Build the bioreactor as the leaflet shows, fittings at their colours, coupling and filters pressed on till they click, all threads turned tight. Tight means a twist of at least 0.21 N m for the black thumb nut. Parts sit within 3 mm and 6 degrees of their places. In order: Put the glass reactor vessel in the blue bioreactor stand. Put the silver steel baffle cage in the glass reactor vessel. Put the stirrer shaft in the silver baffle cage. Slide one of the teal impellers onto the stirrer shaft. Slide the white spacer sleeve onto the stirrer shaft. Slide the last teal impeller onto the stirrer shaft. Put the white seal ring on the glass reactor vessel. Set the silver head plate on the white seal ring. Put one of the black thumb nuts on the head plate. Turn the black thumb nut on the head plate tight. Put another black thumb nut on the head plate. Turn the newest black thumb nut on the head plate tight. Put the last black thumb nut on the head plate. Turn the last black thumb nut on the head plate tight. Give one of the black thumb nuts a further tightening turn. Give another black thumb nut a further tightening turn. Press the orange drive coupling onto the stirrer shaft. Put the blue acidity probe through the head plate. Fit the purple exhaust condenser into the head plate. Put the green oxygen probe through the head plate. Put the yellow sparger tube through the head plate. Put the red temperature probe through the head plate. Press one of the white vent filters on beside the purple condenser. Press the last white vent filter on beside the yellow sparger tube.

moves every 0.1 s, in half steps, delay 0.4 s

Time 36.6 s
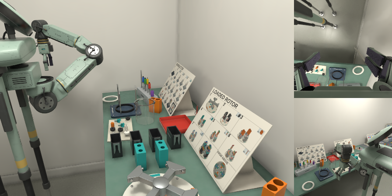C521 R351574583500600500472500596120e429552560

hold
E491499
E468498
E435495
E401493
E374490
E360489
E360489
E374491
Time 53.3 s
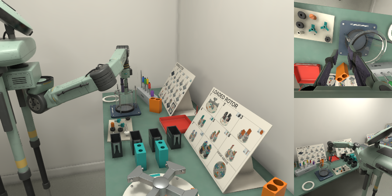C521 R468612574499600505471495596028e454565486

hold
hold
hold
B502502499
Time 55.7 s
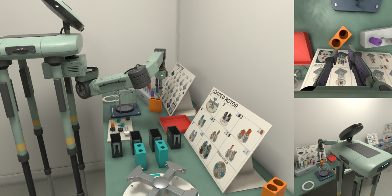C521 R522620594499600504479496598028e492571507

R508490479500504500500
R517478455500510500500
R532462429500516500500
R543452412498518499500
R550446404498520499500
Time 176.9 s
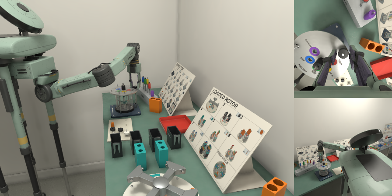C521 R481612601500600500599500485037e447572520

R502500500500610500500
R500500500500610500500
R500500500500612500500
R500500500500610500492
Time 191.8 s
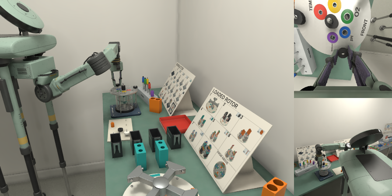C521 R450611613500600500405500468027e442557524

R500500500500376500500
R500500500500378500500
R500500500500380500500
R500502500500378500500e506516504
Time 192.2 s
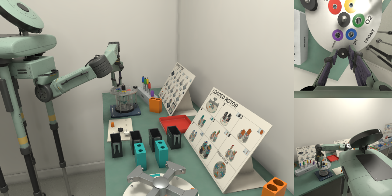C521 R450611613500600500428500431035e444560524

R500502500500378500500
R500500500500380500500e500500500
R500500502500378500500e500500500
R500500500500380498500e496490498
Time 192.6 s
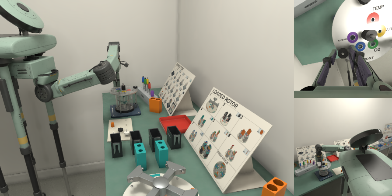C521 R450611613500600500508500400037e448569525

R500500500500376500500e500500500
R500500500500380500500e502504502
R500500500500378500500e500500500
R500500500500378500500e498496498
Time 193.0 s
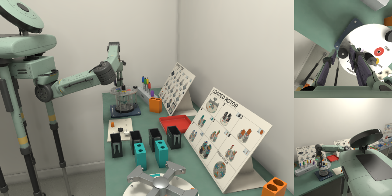C521 R450611613500600500582500442037e448570525

R500500500500378500500e500500500
R500500500500376500500e504510504
R500500500500378500500e500498500
R500500500500380500500e500500500
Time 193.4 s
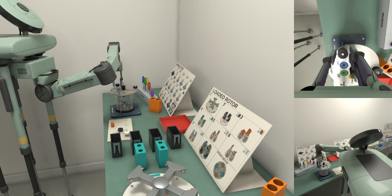C521 R450611613500600500597500525037e448570525

R500500500500382500500e498494500
R500500500500378500500e500502502
R500500500500376500500e498494500
R500500500500378500500e502504502
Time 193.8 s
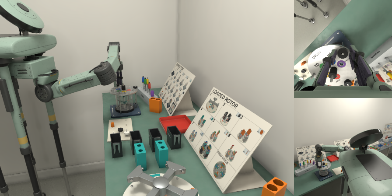C521 R450611613500600500542500591037e448570525

R500500500500380500500e498494500
R500500500500378500500e502504502
R500500500500384500500
R500500500500426500500
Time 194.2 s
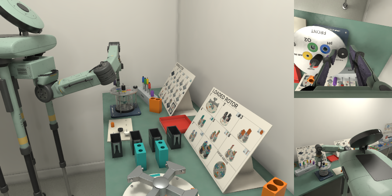C521 R450611613500600500457500590037e448570525

R500502500500480500484
R500500500500546500500
R500500500500596500500
R500498500500620500500
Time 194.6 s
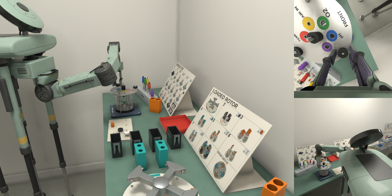C521 R450611613500600500404500529037e449572526

R500500500500622500500e480452490
R500500500500624500500
R500500500500624500492e490478496
R500500500500624500500e494488498
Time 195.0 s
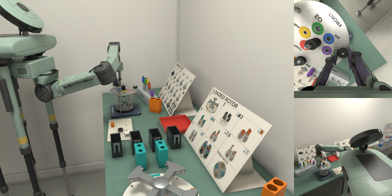C521 R450611613500600500423500564027e448570525

R500500500500624500500e500500500
R500500500500624500500e500498500
R500500502500622500500e502504502
R500500502500622500500e498496500
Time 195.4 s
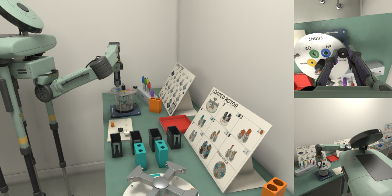C521 R450611613500600500502500600027e445562524

R500500502500622500500e500500500
R500500502500622500500e502502502
R500500502500624500500e502502502
R500500502500622500500e500498502
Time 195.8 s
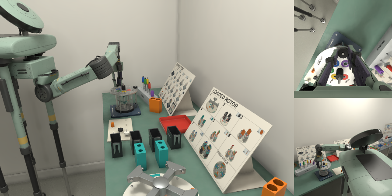C521 R450611613500600500579500561027e445562524

R500500502500622500500e498496500
R502500502500624500500e502506502
R502500502500624500500e500500502
R502500502500624500500e502502502
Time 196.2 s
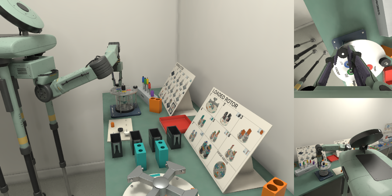C521 R450611613500600500597500477026e445562524

R502500502500624500500e498494500
R502500502500622500500e502504502
R502500500500626500500e498496500
R502500500500624500500e502502502
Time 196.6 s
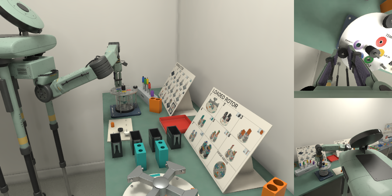C521 R450611613500600500543500410026e445562524

R502500500500624500500e496490500
R502500500500624500500e490478500
R502500500500614500500e494490500
R502500500500574500500
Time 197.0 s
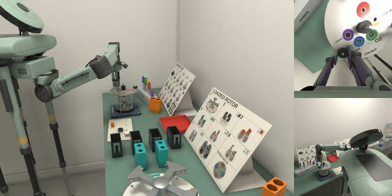C521 R450611613500600500457500410026e444561524

Re502504502
R502500500500506500500
hold
hold
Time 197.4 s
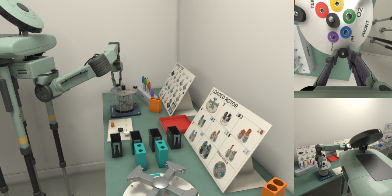C521 R450611613500600500404500471026e443559524

R502500500500452500510
R502500500500406500500
R502500500500384500500e520546506
R500500498500384500500
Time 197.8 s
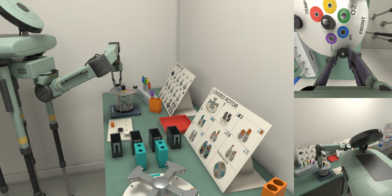C521 R450611613500600500403500477026e444559524

R498500500500384500500
R498500500500386500500e508520506
R500500500500386500500e502506500
R500500500500384500500
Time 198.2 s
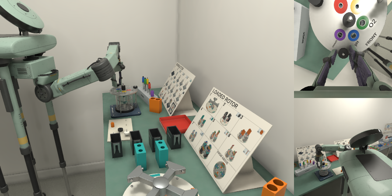C521 R450611613500600500435500424037e446565524

R500500500500384500500e500498500
R500500500500386500500
R500500500500386498500e496490496
R500500500500384500500
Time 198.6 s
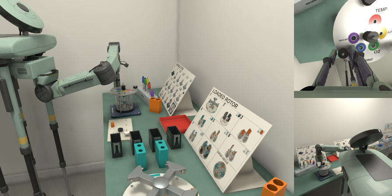C521 R450611613500600500513500401037e448570525

R500500500500388500500e496490498
R500500500500386500500
R500500500500384500500e498496498
R500500500500384500500e500500500
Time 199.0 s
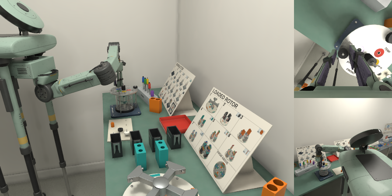C521 R450611613500600500582500443037e448570525

R500500500500384500500e500500498
R500500500500384500500e500500500
R500500500500386500500
R500500500500384500500e498494500
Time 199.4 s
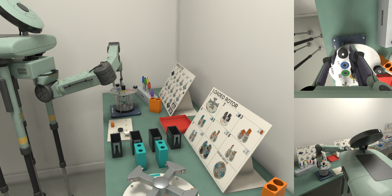C521 R450611613500600500598500521037e448570525

R500500500500384500500
R500500500500386500500e500498502
R500500500500386500500e500500502
R500500500500386500500e496488500
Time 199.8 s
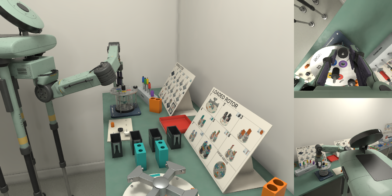C521 R450611613500600500550500587037e448571525

R500500500500384500500e498494500
R500500500500384500500
R500500500500386500500
R500500500500394500500e506518504
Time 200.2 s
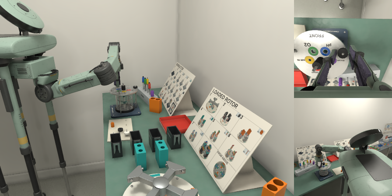C521 R450611613500600500470500595037e448571525

R500500500500430500500
R500500500500480500484
R500500500500544500500
R502500500500596500500
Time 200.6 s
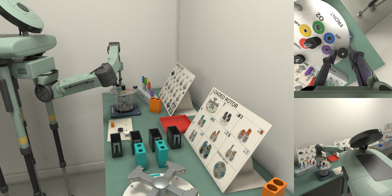C521 R450611613499600500409500543037e449573526

R500500500500620500500
R500500500500624500500e482452492
R498500500500622500500
R498500500500622500500e488472496
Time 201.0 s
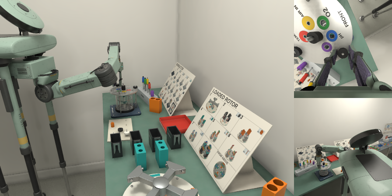C521 R450611613500600500410500544029e449573526

R500500500500622500492e494486500
R500500502500624500500e498496500
R500500502500624500500e498496500
R500500502500622500500e502506502
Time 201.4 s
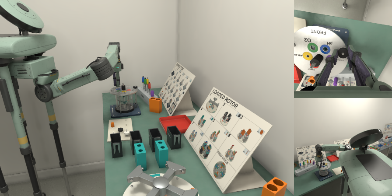C521 R450611613500600500478500597027e445563524

R500500502500622500500e498496498
R500500502500624500500e502502502
R500500502500622500500e500498502
R502500502500624500500e504508502
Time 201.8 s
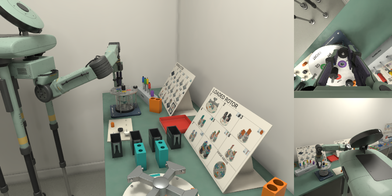C521 R450611613500600500562500579026e444562524

R502500502500624500500e504508502
R502500502500624500500e502504502
R502500502500622500500e500498502
R502500502500624500500e500498502
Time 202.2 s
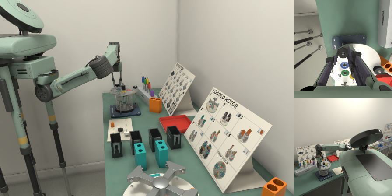C521 R450611613500600500600500502026e444561523

R502500502500624500500e500498502
R502500500500626500500e498498502
R502500500500626498500e502506502
R502500500500622500500e500500502
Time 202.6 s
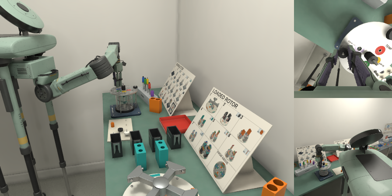C521 R450611613500600500564500423026e445562524

R502500500500622500500e502502502
R502500500500624500500e498494500
R502500500500622500500
R502500498500614500500e486472498
